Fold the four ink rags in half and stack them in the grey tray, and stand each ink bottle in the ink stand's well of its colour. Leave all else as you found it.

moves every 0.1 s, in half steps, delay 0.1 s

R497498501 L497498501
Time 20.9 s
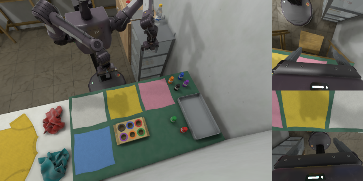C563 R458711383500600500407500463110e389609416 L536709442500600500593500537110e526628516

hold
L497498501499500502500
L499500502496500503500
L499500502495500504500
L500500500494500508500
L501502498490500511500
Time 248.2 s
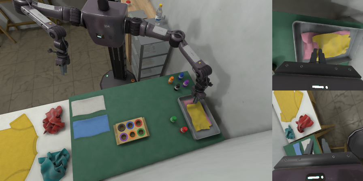C563 R374712392482587453505548587028e329630465 L624737346508594467522466409020e574658427

L502504492508500502500e465498438
L499510497506500501500e472502458
L497512501e483512473
L496516503503500499500e484518474
L498516504e485518476
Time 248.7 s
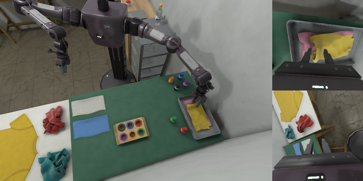C563 R374712392482586453505548587028e329630465 L624740344506596473523472407042e568660417

L497512501502500501500e484514478
L498508504
L496502503
hold
hold
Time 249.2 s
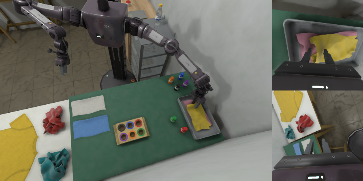C563 R374712392482587453505548587028e329630465 L624744344506596474523474406042e566662415

L498498504501500498490
hold
L496498503500500500500
hold
hold
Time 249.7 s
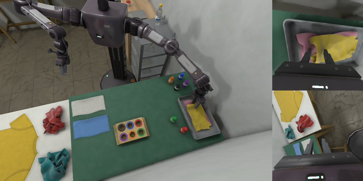C563 R374712392482587453505548587028e329630465 L624744344506597475523474406041e566662414

hold
L497498505500500500491
hold
L496500503500500500491
L496500503
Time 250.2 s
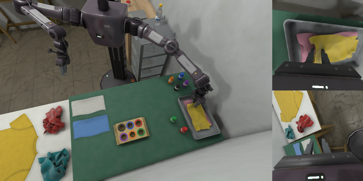C563 R374712392482587453505548587028e329630465 L624744344506597475523474406016e565662414

hold
hold
L495498504500500500493
L495500504500500500493
L498500504498500499495
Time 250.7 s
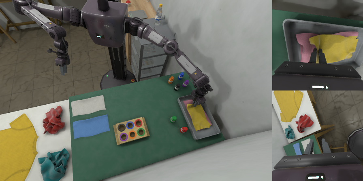C563 R374712392482587453505548587028e329630465 L624745344506597475523474406005e565662414

hold
L497496505500500500500
hold
hold
hold
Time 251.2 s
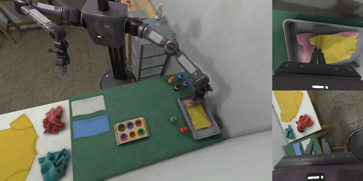C563 R374712392482587453505548587028e329630465 L624745344506597475523474406004e566662414

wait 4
L496494503
L496490503
L496484503
L498476504
L499472502
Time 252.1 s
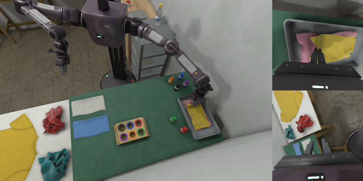C563 R374712392482587453505548587028e329630465 L624742344506597475523474406004e566661414

L497468501
L496468500
L496470503
L496474503
L498478504
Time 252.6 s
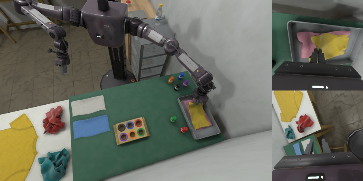C563 R374712392482587453505548587028e329630465 L624735343506597475523474406004e564658412

L498486504
hold
hold
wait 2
L495496506
L493496505
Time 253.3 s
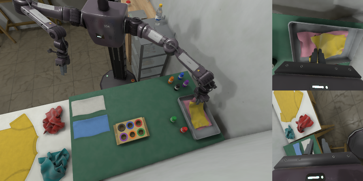C563 R374712392482587453505548587028e329630465 L625733343506597475523474406004e564658412

hold
hold
hold
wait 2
L497500505
L496504507
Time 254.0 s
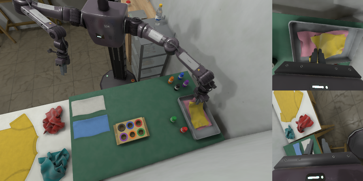C563 R374712392482587453505548587028e329630465 L624733343506597475523474406004e565657413

L495510509
L494512511
L496512512
L496512512
L494512511
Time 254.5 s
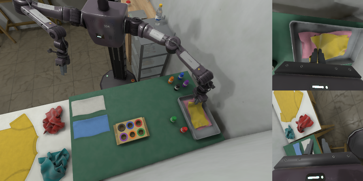C563 R374712392482587453505548587028e329630465 L624737345506597475523474406004e568658417

L496512507
L497512501498500499500
L498510495494500499500
L499510493494500499500
L502508492494500499500
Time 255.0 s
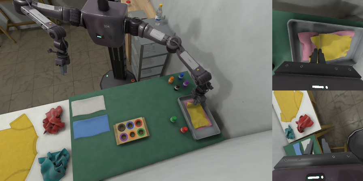C563 R374712392482587453505548587028e329630465 L624741344507596472523471407004e569660419

L501506489492500498500
L500506487490500497500
L500506487490500497500
L502506488490500497500
L503506486490500497500
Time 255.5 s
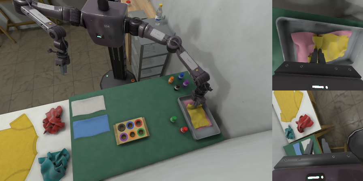C563 R374712392482587453505548587028e329630465 L625743340509593464522463410004e571661421

L503506486490500497500
L501504485490500497500
L503500486490500497500
L501500489492500498500
L499498493494500499500
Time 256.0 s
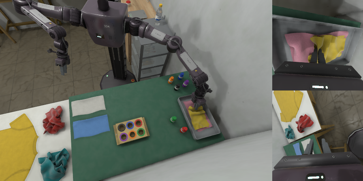C563 R374712392482587453505548587028e329630465 L626745335510590457521456413004e572662423

L499498497
L499498502498500499500
hold
hold
hold
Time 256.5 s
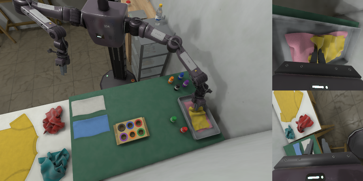C563 R374712392482587453505548587028e329630465 L626745335511589456521454413004e572663423

hold
L499498502
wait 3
L499496502500500500510
hold
hold
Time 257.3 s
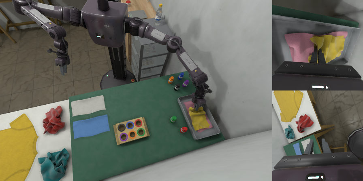C563 R374712392482587453505548587028e329630465 L626745335511589456521455413004e571663422

L498498504
hold
hold
L497496501498500499510
L498494499
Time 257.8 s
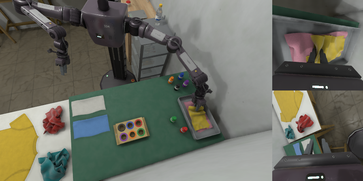C563 R374712392482587453505548587028e329630465 L627745335511589456521455413020e571663423

L499492497500500500506
L499492493
L500492491
L499492493
L500494496
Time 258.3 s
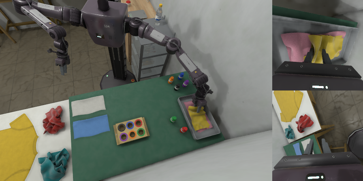C563 R374712392482587453505548587028e329630465 L627744332511589456521454413030e569664418

L500496496
L499498497
L496502498
L497502501
L496500503
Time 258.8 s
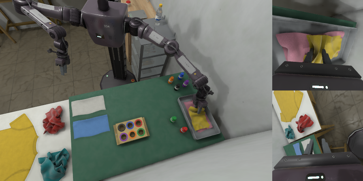C563 R374712392482587453505548587028e329630465 L627744330511589456521454413030e566665415

L498500504
hold
hold
hold
hold
hold
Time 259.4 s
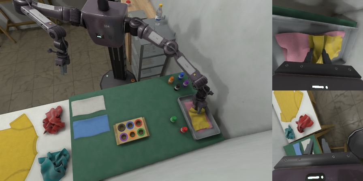C563 R374712392482587453505548587028e329630464 L627745330511589456521454413029e566666415

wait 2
L497500505
L496500507
L496500512502500501500
L494500515
L493500517504500502500
L493500521504500500500
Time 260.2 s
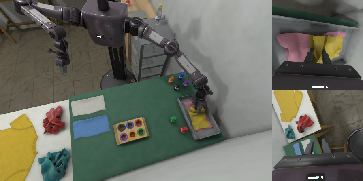C563 R374712392482587453505548587028e329630464 L627745332510589457521455413029e568664417

L491500522504500500500
L491500525504500502500
L493500526504500502500
L492500528506500501500
L491500527506500501500
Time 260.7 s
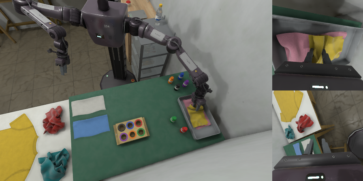C563 R374712392482587453505548587028e329630464 L626745338510591460522459411029e572662423

L493500526505500503500
L493500526504500502500
L493500526504500500500
L493500526506500501500
L492500523
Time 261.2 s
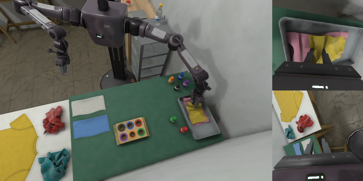C563 R374712392482587453505548587028e329630464 L624745344509593465522464410029e574661427

L492500520504500502500
L495500518
L495500513503500499500
L497500510
hold
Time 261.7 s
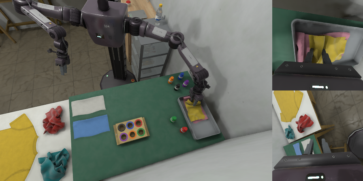C563 R374712392482587453505548587028e329630464 L623745348508594468522466408029e576661430

hold
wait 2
L500500500
L501500498
L501500494497500501500
L502498488496500500500
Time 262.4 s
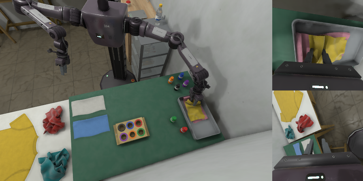C563 R374712392482587453505548587028e329630464 L623745347508594467522466409029e575661429

L502498483
L502500483496500498500
L502498483495500497500
L502498483
L504498484496500500500
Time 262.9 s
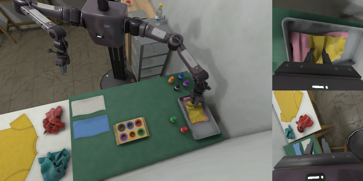C563 R374712392482587453505548587028e329630464 L624745343509593465522463410030e573661425

L504498484494500499500
L502498483
L502498483496500498500
L502498483495500497500
L502498483494500499500
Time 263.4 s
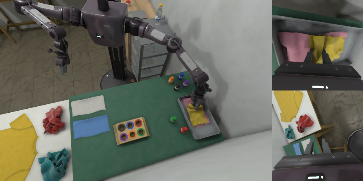C563 R374712392482587453505548587028e329630464 L626745338510592461522460411030e571663421

L502498483494502499500
L502498483
L503498486496500498500e487504482
L501498485496500500500
L502498488496500500500
